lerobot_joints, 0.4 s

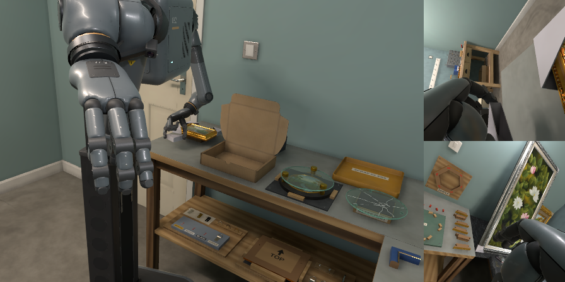R joints 0 22 62 131 16 -100 3, 271 -649 433, 13 -17 -98, 61 -77 21, 96, tips 17 -13 122, 29 106 123, 6 107 125, -18 107 121. L joints -43 86 -31 103 121 -61 154, -10 400 63, 16 -59 -79, 94 33 -6, 48, tips 17 -3 124, 28 -91 125, 6 -44 71, -13 -40 63. Torso joints 838. Base. Camera 448 -993 622, -18 91 -36, 97 23 7
{"right_j1.pos": 0.3, "right_j2.pos": 21.7, "right_j3.pos": 61.9, "right_j4.pos": 130.8, "right_j5.pos": 15.7, "right_j6.pos": -99.6, "right_j7.pos": 2.5, "right_grip.pos": 100, "right_thumb_x.pos": 16.9, "right_thumb_y.pos": -12.7, "right_thumb_z.pos": 121.9, "right_index_x.pos": 29.1, "right_index_y.pos": 106.0, "right_index_z.pos": 123.5, "right_middle_x.pos": 5.6, "right_middle_y.pos": 107.0, "right_middle_z.pos": 124.6, "right_ring_x.pos": -18.0, "right_ring_y.pos": 106.8, "right_ring_z.pos": 121.1, "left_j1.pos": -43.5, "left_j2.pos": 85.7, "left_j3.pos": -31.0, "left_j4.pos": 102.7, "left_j5.pos": 121.3, "left_j6.pos": -61.1, "left_j7.pos": 154.4, "left_grip.pos": 50, "left_thumb_x.pos": 16.6, "left_thumb_y.pos": -2.9, "left_thumb_z.pos": 123.9, "left_index_x.pos": 27.6, "left_index_y.pos": -90.9, "left_index_z.pos": 125.2, "left_middle_x.pos": 5.6, "left_middle_y.pos": -44.0, "left_middle_z.pos": 71.5, "left_ring_x.pos": -13.2, "left_ring_y.pos": -40.3, "left_ring_z.pos": 63.4, "t1.pos": 837.5, "forward.pos": 0.0, "left.pos": 0.0, "turn_left.pos": 0.0}

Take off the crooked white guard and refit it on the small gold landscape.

{"right_j1.pos": 0.4, "right_j2.pos": 21.7, "right_j3.pos": 61.9, "right_j4.pos": 130.8, "right_j5.pos": 15.7, "right_j6.pos": -99.6, "right_j7.pos": 2.5, "right_grip.pos": 100, "right_thumb_x.pos": 16.8, "right_thumb_y.pos": -12.7, "right_thumb_z.pos": 121.9, "right_index_x.pos": 29.1, "right_index_y.pos": 105.9, "right_index_z.pos": 123.5, "right_middle_x.pos": 5.6, "right_middle_y.pos": 107.0, "right_middle_z.pos": 124.6, "right_ring_x.pos": -18.0, "right_ring_y.pos": 106.8, "right_ring_z.pos": 121.1, "left_j1.pos": -38.6, "left_j2.pos": 87.5, "left_j3.pos": -25.6, "left_j4.pos": 98.1, "left_j5.pos": 131.0, "left_j6.pos": -68.8, "left_j7.pos": 158.1, "left_grip.pos": 35, "left_thumb_x.pos": 16.9, "left_thumb_y.pos": -6.1, "left_thumb_z.pos": 124.1, "left_index_x.pos": 27.6, "left_index_y.pos": -88.5, "left_index_z.pos": 125.4, "left_middle_x.pos": 5.6, "left_middle_y.pos": -44.0, "left_middle_z.pos": 71.3, "left_ring_x.pos": -13.1, "left_ring_y.pos": -40.3, "left_ring_z.pos": 63.3, "t1.pos": 837.5, "forward.pos": -0.1, "left.pos": 0.0, "turn_left.pos": 0.0}
